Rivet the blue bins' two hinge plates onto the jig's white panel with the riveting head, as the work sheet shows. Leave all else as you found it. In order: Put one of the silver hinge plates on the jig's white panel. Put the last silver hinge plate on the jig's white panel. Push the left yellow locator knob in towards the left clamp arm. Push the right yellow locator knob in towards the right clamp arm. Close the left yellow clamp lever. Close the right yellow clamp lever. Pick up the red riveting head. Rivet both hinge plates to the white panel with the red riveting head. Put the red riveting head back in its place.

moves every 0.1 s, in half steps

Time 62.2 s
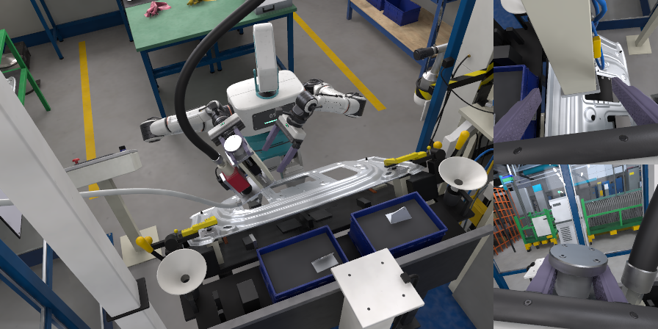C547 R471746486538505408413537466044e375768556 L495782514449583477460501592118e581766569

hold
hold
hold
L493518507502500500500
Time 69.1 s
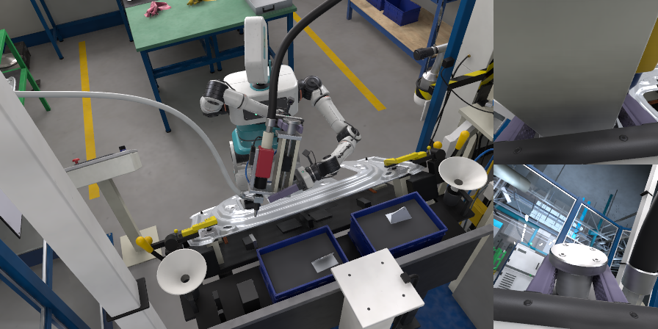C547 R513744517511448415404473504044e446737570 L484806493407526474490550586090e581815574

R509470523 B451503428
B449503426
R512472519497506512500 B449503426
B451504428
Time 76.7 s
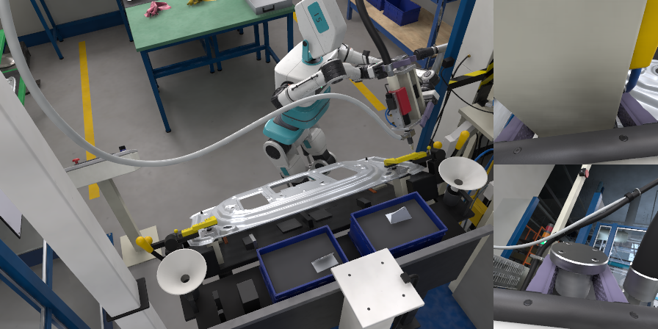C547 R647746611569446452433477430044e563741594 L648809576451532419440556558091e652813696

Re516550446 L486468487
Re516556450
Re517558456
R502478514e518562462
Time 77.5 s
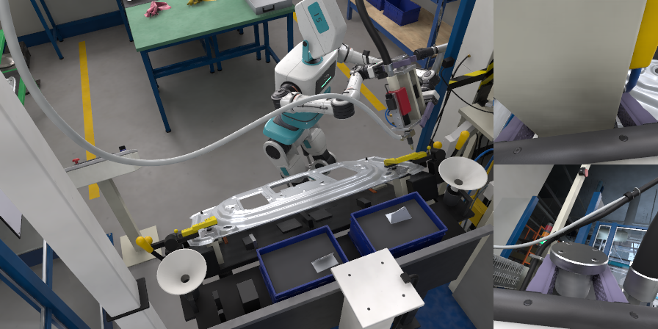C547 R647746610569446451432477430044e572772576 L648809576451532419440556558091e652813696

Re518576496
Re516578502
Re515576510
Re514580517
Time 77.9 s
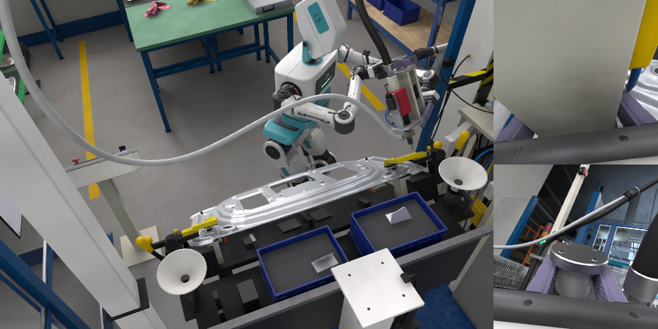C547 R647746610569446451432478430044e574792574 L648809576451533419441555558091e652813696

Re513580525
Re512602537
R502478518491504507500e517644558
Re509610561
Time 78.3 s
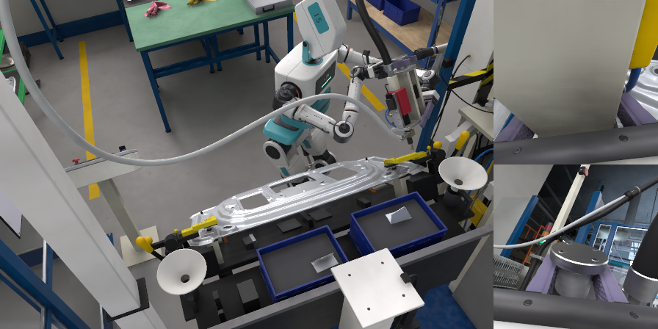C547 R647746610569447451432478430044e575812580 L648809576451533419440555558091e652813696

Re507574560
R501486524489504507500e505558558 L483470494491486513500
R502498536487502512500e505530540 L476478499490484517500
R504512550484500518500 L464484506487480524500
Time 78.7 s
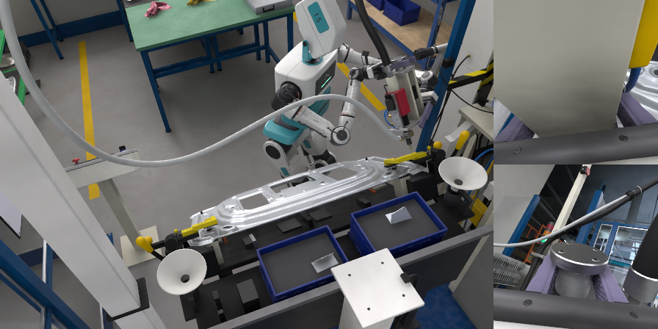C547 R647748611571448452434475429045e574827589 L647811577452530418438554557091e652815697

R503524564480498522500 L453490513483480528500
R504534566480498522500 L449496514483480528500
R506544554482500518500 L455502507485484524500
R510548535485504514500 L465508492488486519500
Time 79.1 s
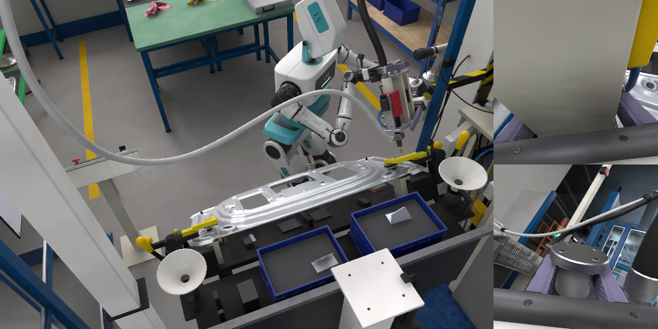C547 R646758620576452457438464430045e572832591 L640819582450520415431550552091e649827706

R515544508489508507500 L483508474491492511500
R519534490492512501500e493504489 L496504462494494505500
R520526482494514499500 L499500458498496502500
R516522484494514501500 L495494458498496502500
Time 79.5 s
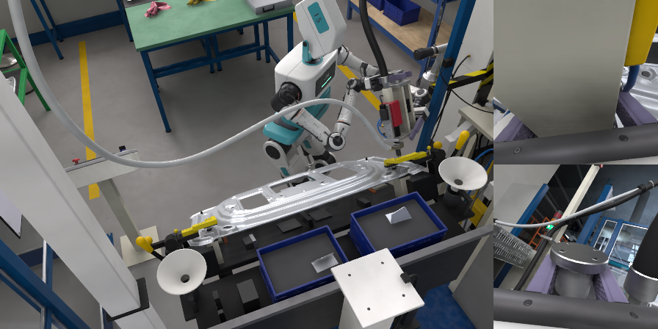C547 R648767613571449451432468435045e568835589 L641829577444522420438553558092e646830699

R515516490492514501500 L493486460496494502500
R514512496492512503500 L492482467496492504500
R511502507 L491470475
hold
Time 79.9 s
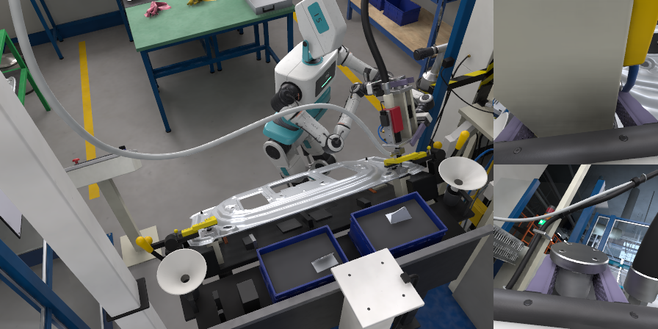C547 R649771609567448447428470437045e567837588 L642833574441524423442554561092e644827692

L486454483495484509500
L486456483
hold
hold
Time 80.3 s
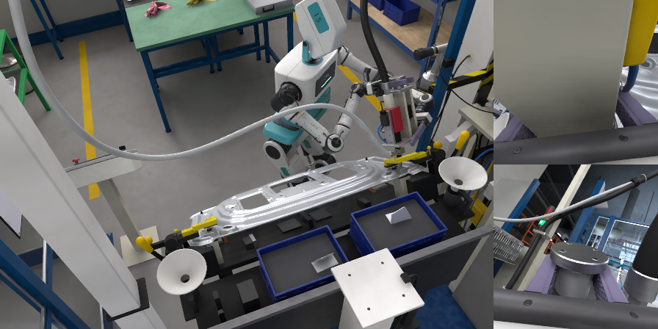C547 R649771609567448447428470437045e566837588 L642833574442524422442554560092e644827691

hold
hold
hold
hold
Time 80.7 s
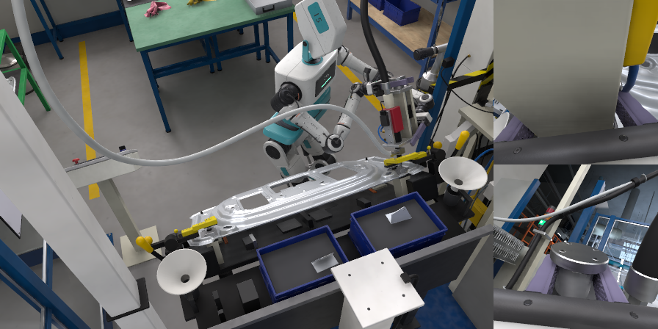C547 R649771609567448447428470437045e566837588 L642833574442524422442554560092e644827692

hold
hold
hold
hold
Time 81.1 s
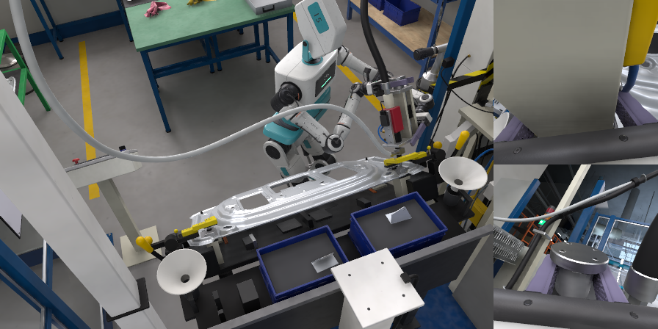C547 R649771609567448447428470437045e566837588 L642833574442524422442554560091e644827692

hold
hold
hold
R513504525487504508500 L492466483493484509500
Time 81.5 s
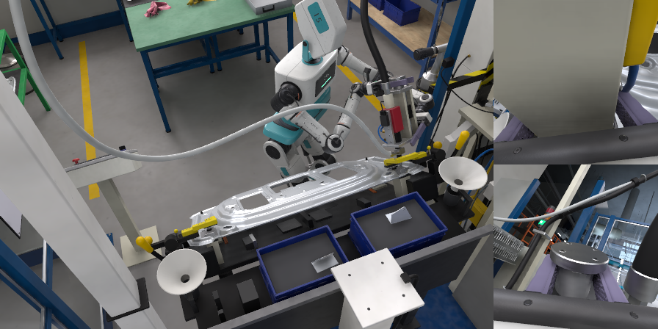C547 R649771609567448447428470438045e566837588 L642833574442524422442554560092e644827692

R518514530485504506500 L496474480491484507500
R515512526 L494474481
R511496523 L490462481493484509500
hold
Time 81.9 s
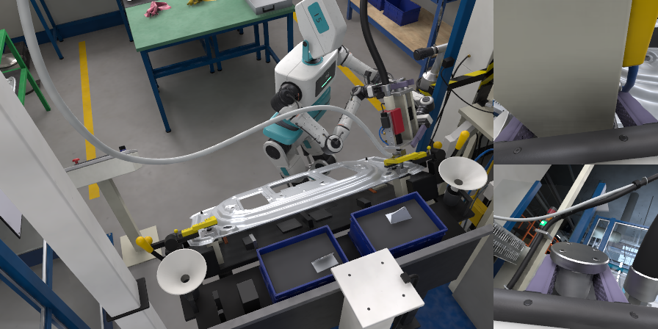C547 R650775610567446449428469438045e566839588 L644836573442522422442556559091e644828691

hold
hold
hold
hold
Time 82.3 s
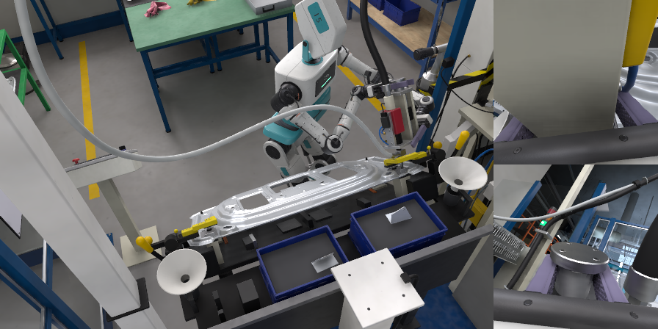C547 R650775610567446449428469438045e566838588 L644835573442522422442556559091e644828691

hold
hold
hold
hold
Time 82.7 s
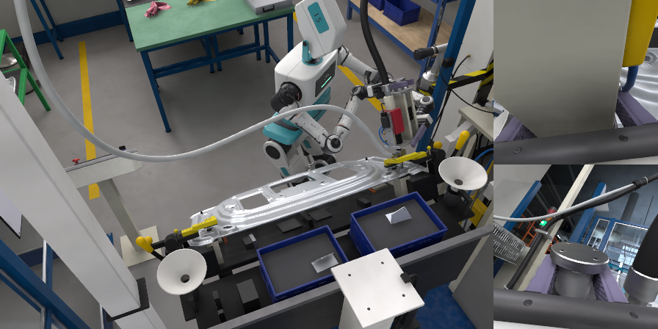C547 R650775610567446449428469438045e566838588 L644835573442522422442556559091e644828691

hold
hold
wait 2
R506492521
R508494521489504507500 L484458480
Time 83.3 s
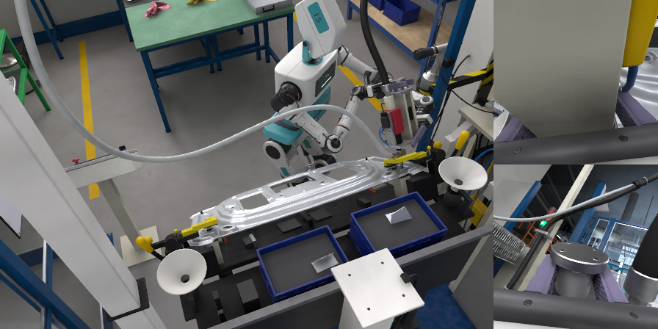C547 R650775610567446449428469438045e565839588 L644836573442522422442557559091e644828691

R510502515 L485460478
R511510509 L485464476
R513514505 L487464475495484511500
R516522498493504509500 L489466473
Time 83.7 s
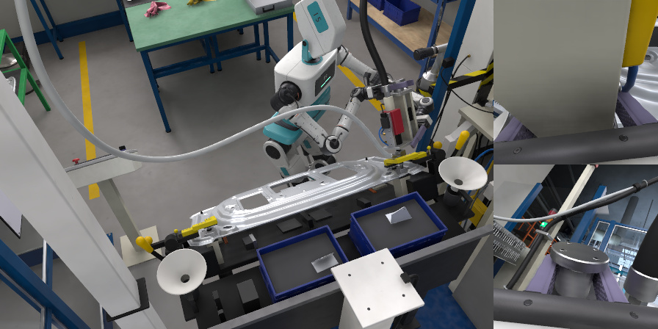C547 R650776611567445450428467439045e564839587 L643836573442521421442557558091e643829690

L489466473
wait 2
L489466473
R515520494
hold
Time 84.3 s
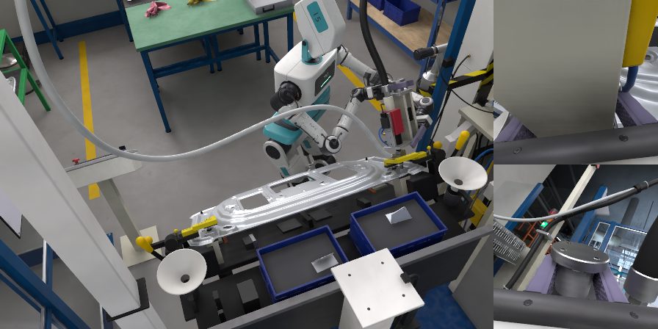C547 R650776611567445451428466439045e564839586 L643836573442521421442557558091e643829689

hold
R509494511497504508500e517486510 L480450482497486512500e505510526
R503474524497506510500e529480521 L471438491498488514500e508510533
R501474528495506511500 L461438490496490517500
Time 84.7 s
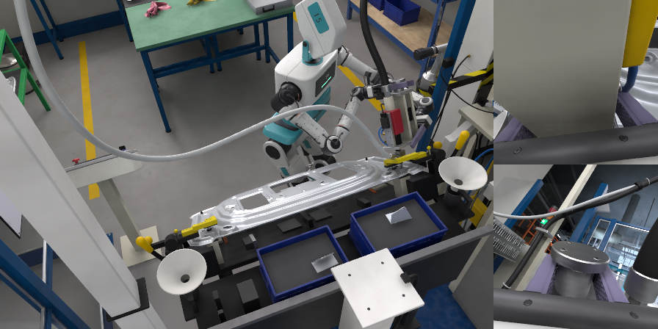C547 R650775610568447449428466440045e566838587 L642836573441522422442556559091e644829691

R499484528493508513500 L456444485494490519500
L465458480
hold
hold
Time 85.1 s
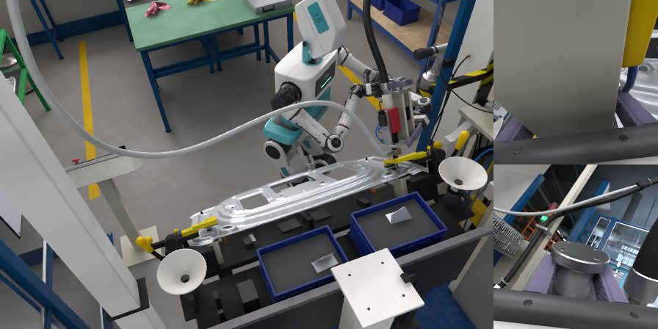C547 R649774610568449447428463442045e566838588 L639834574439520423442554560091e643830691

hold
hold
hold
hold
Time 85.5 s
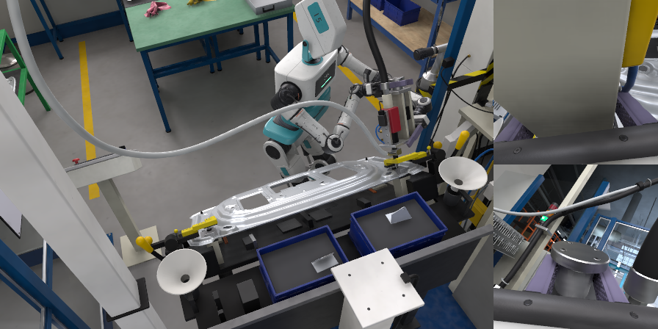C547 R649774610568449448428463442045e566838588 L639834574439520423442554560091e643830692

hold
hold
L484456482495486513500
hold
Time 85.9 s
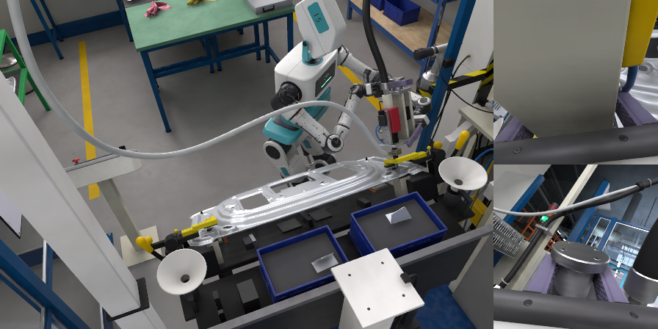C547 R649774610568449448428463442045e566838588 L639834574439519423442554560091e643830692

hold
hold
R509500523 L483462478
R511508523493502507500 L485470476493486513500
R511506523 L483468476
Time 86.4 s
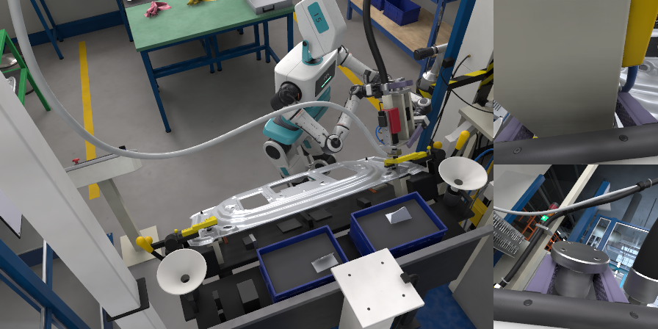C547 R650776610568449448428463442045e565839588 L639836573439519423441555560091e642830691

R509496523 L484460480
hold
hold
hold
R509492523 L484456480
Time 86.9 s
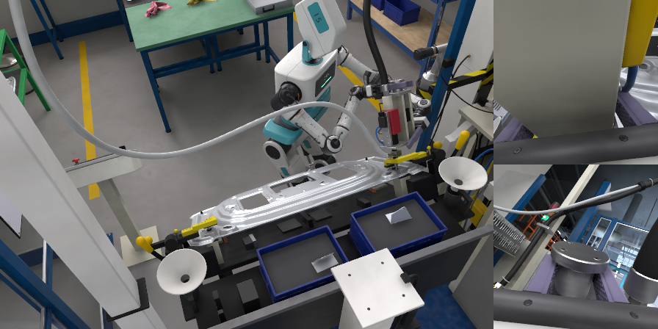C547 R650777610568449448428462442045e565839588 L639836573439518423441555560091e642830691

R508492521 L484456480
R508494519494504505500 L485458478
R510502513 L485462476
R511510509 L487464473
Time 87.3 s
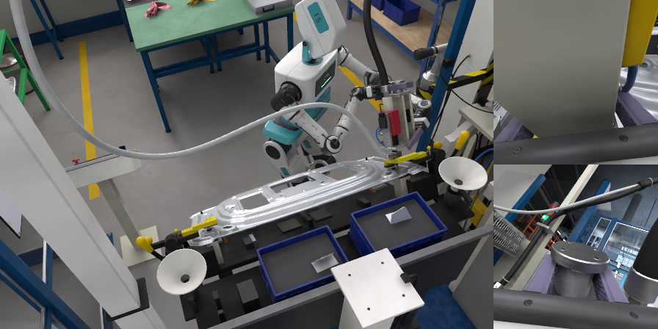C547 R650777610568448448428463442045e565839587 L639837573439519423442555560091e642830690

R513516505 L485464474
R514522498 L487468471
R516522496
hold
R513520490 L486466469
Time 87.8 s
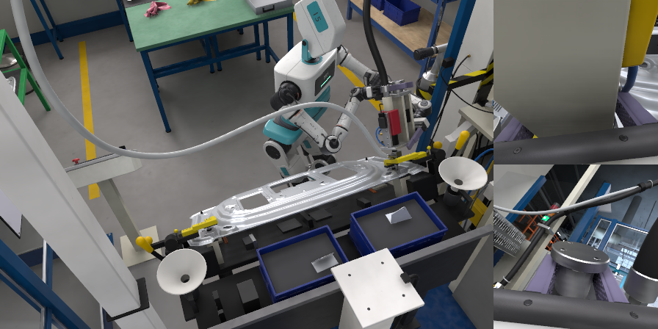C547 R650778611568448449428462442045e564840587 L639837573438518423442555559091e641830688

hold
hold
R515522494
hold
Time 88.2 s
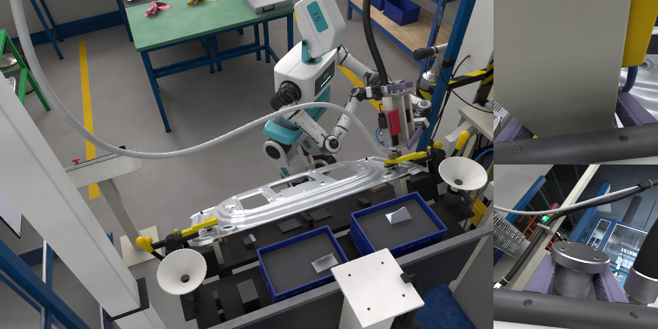C547 R650778610568448449427462442045e564840587 L639837573439518423442555560091e641830688

hold
hold
R507492505501504506500 L483450478499484512500
R502468516501502506500e526480517 L480438486
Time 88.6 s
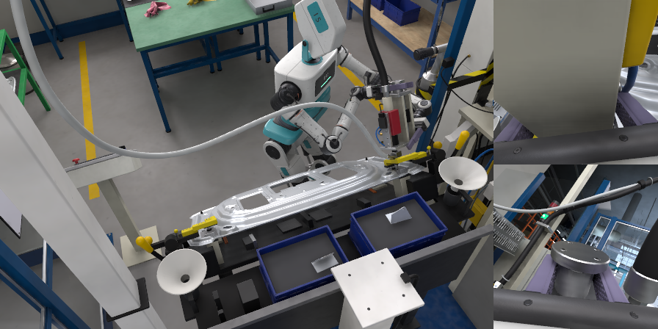C547 R650777609568450447427463442046e565840588 L639837573439519423442554560091e642830689

R501466526 L479436488
L479440488495486511500
hold
R511492523 L486458481
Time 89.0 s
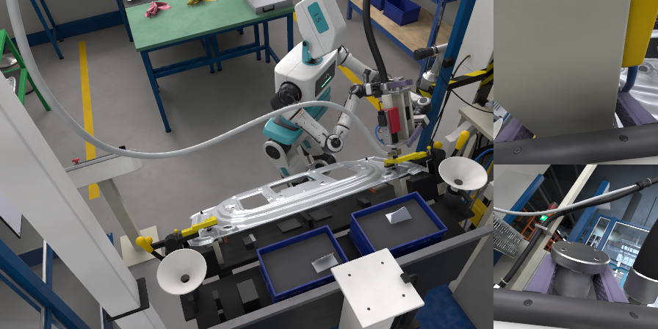C547 R649774610568449447428463442045e566838588 L639835574439520423442554560091e643830691

R509492523 L484458480
hold
hold
hold
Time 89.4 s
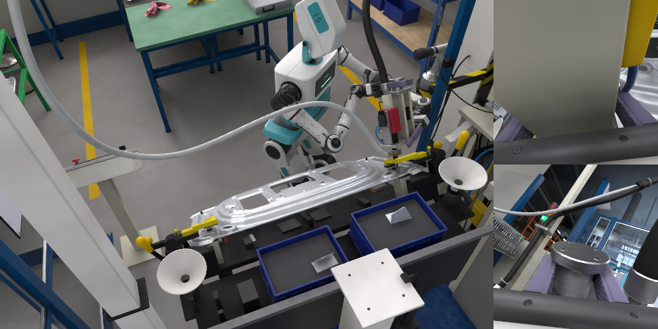C547 R649774610568449447428463442045e566838588 L639835574439520423442555560091e643830691

hold
R505476540495498509500 L479440494496480517500
R501460558493492513500 L475422507494476519500
R496448573492490515500 L470406518492474521500e510520569
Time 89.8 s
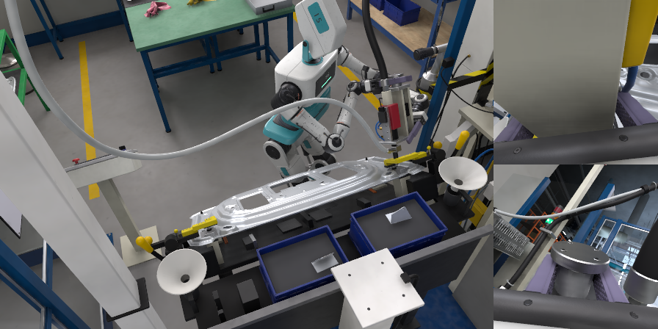C547 R648770614572451451432460438045e567837588 L638829577443517420437553556091e644832696

R495446577492488515500 L468404520493472523500
R494444571492486515500 L472406517495470523500
R491444561493484513500e533466520 L477410513496470521500
R489446542497484506500 L488418499500468514500
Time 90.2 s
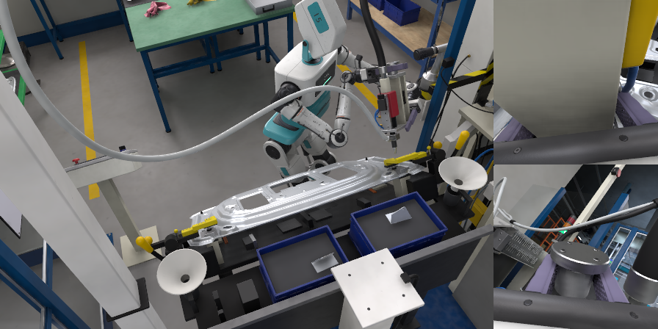C547 R645760623580456461442456431045e571833591 L635818583452513413427550548091e646833709

R488448519500482502500 L498428486503468512500
R490452503502482502500 L505436477507466509500
R490454499502484500500 L509438477507466507500
R488456499502484498500 L510438479507466505500
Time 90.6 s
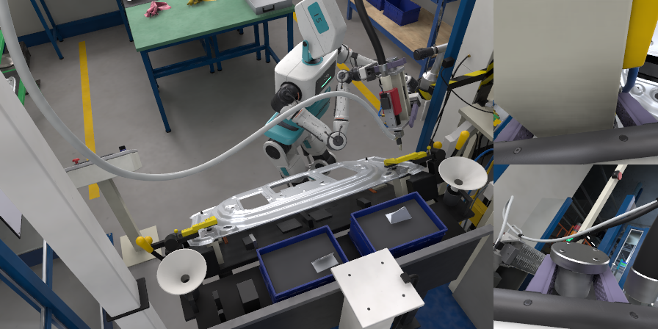C547 R642751618585456470452462421045e570832587 L638812581464519409422548541091e650827713

R486454498502486496500 L512436481506468503500
R485456494502488496500e497480476 L514436480506468501500
R487456493502486496500 L516436482504468500500
R487456493502486496500 L516434484504470496500
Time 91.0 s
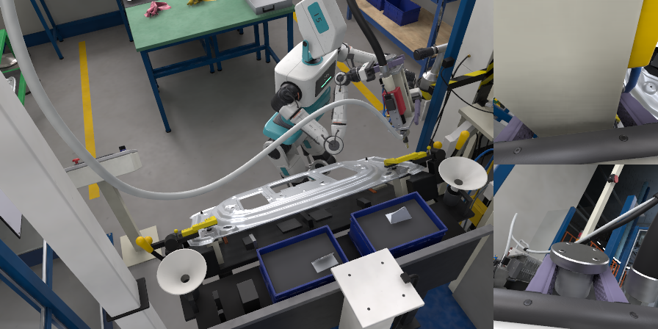C547 R638744611586454478462471412045e566831580 L642808578478527406418546533092e654817713

R487456493502488496500 L515434486504472496500e514440482
R490462497500490498500 L509436487502474498500
R493468505498492500500 L505440489500476500500
R498478514494496503500
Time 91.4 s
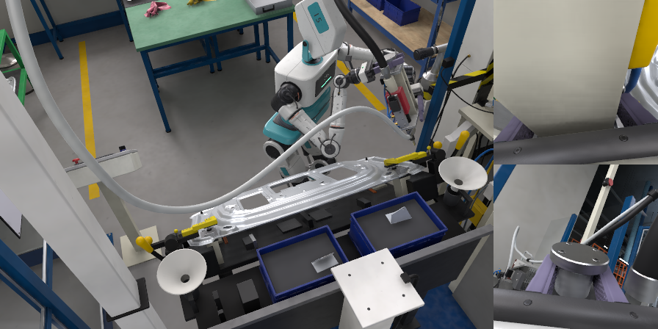C547 R635739605586451483469477408045e562831575 L646803576488533406417549527092e656808711

R503484524492500503500
L490458497495488507500
hold
hold
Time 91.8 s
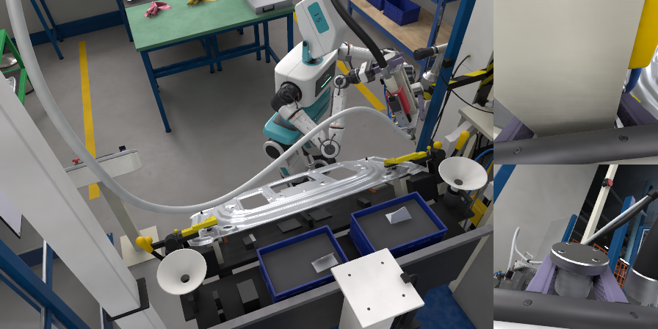C547 R635738605586451483469477408045e562831575 L646803577489533406417549528092e656807711

hold
hold
B496500498
B489500494
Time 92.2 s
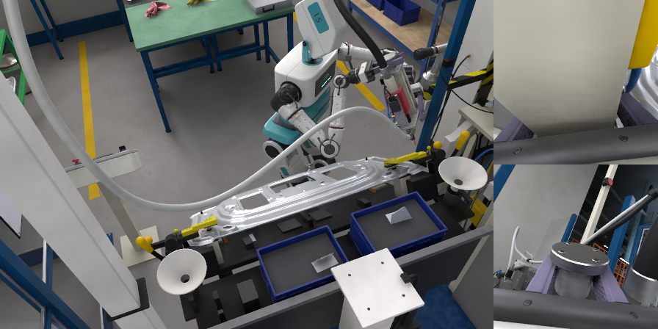C547 R635739605586452483468477408045e561831575 L645804577488533407417549528092e656807711

B480500489
B470500484
B461501479
B453501475
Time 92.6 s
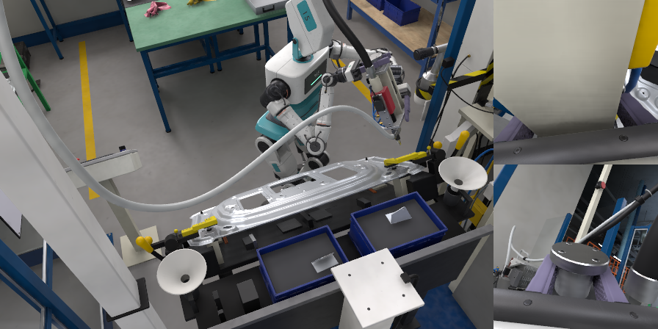C547 R619739608585452478464477410045e547831581 L628804579483534407419549533092e647807712

R501486530 L486454498 B447502472
B441502469
B437502466
R503486530 B434502464
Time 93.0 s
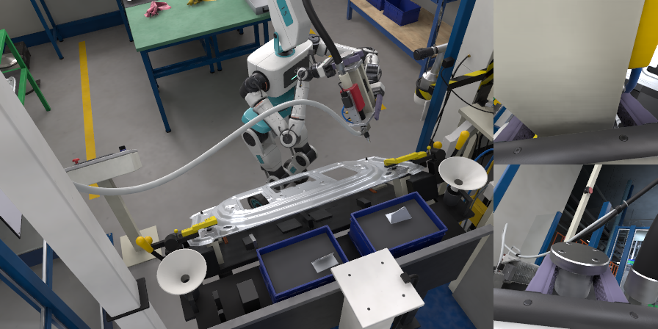C547 R591738616582452469455477414045e518830596 L596804587473534410422548541092e630807717

L490454497 B433502463
B433502464
B434502465
B437502466
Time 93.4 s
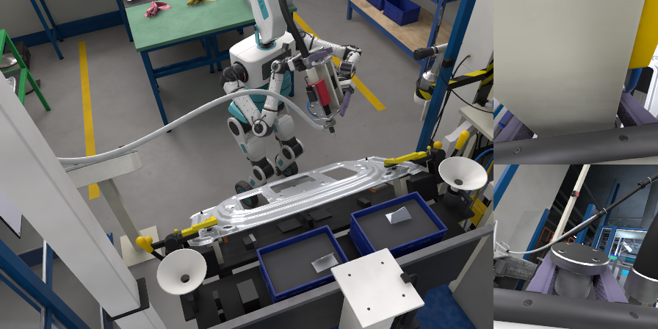C547 R560738629579453460445477419045e485830616 L561804599463534414427547550092e610807724

B441502468
B446502471
B453501474
R513490529 B461501478
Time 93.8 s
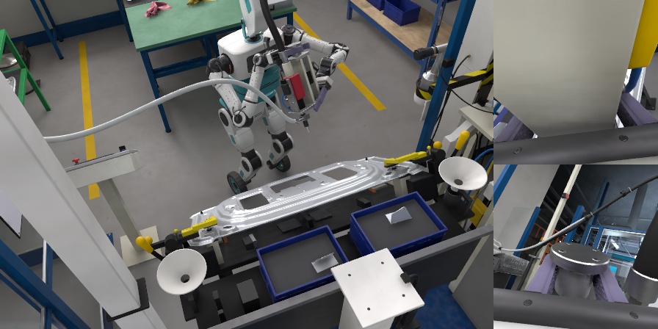C547 R538738641575452454439477424045e461830636 L536804612455534418432547557092e595807732

B469501483
L505454493 B478500488
B488500494
R515492526 B497500496
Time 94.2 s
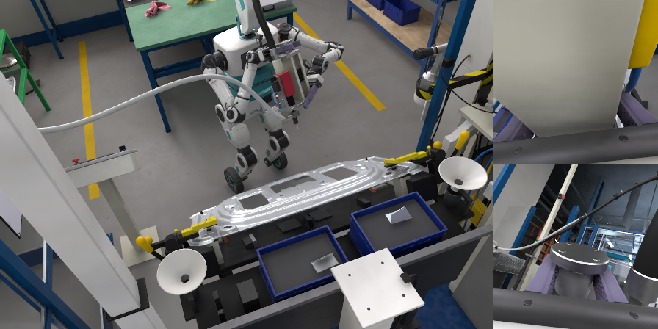C547 R530738646573452451436478426045e452830645 L527804617452534419434546559092e589807736

B506500492
B515500481
R509490525 L499454490 B524499469
L497454488 B531498458
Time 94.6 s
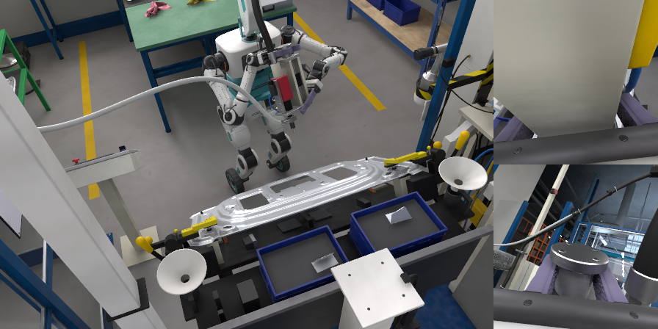C547 R527738635570453446432477431045e449830641 L522804606447534423438546563092e591808724

B538498449
R511490525 B544498441
R513490525 L497454494 B550497434
B554497429
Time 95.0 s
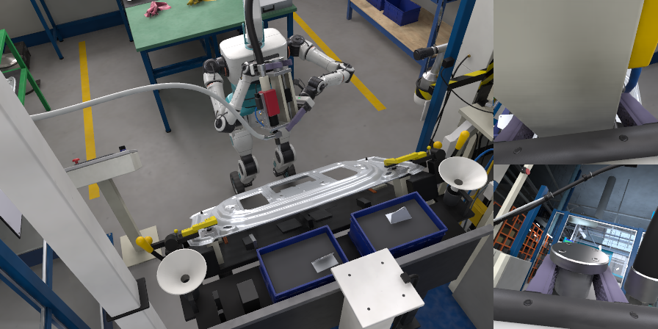C547 R514738607559453435420477445045e439830628 L504804579433534434450546573092e594808685

R511490523 L493454493 B556496425
B558496423
B558496423
B557496425
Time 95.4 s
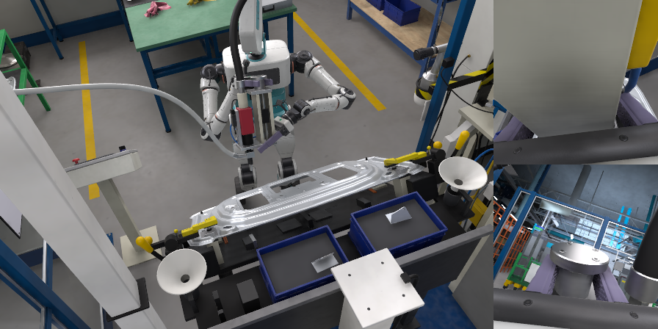C547 R491738576542453423409477465045e422830615 L474804551420533451469547583092e586808634

B554496428
B551496433
B546497439
B540498447
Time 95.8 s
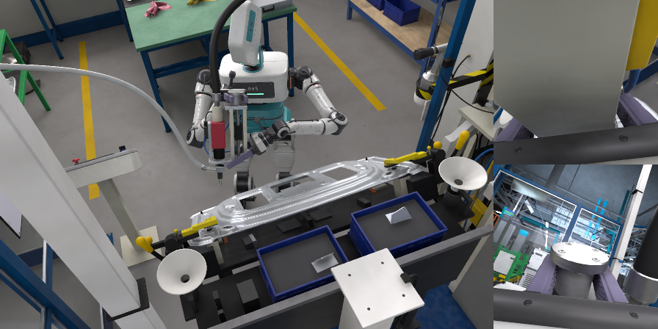C547 R465739554527453416404476483045e405830606 L444804534412533467486548587091e570808591

L498450502 B532499456
R525484521 L500450502 B525499466
B517500477
B509500489
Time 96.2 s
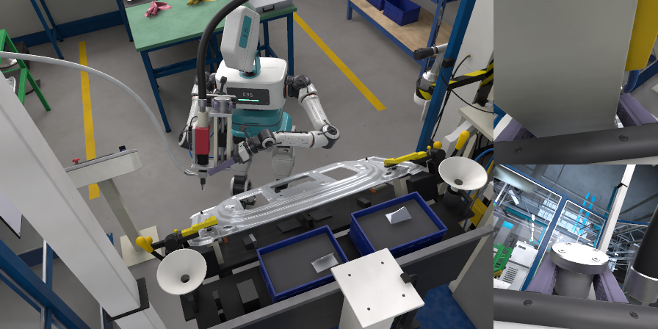C547 R453739546519453414403476492045e396830604 L429804528409534476494548588091e558808570

R526484519 L502450500
L502448500
hold
hold
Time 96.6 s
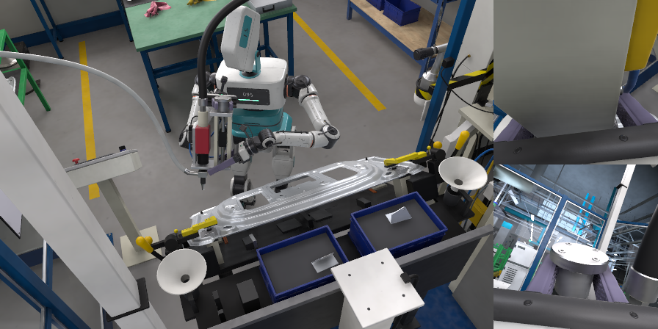C547 R454739547519453414403476492044e396830603 L430804528409533476494548587091e558808570

R503496508500500500500 L503496506500500500500
hold
R514486515497500506500
R521472524 L498458498495492511500
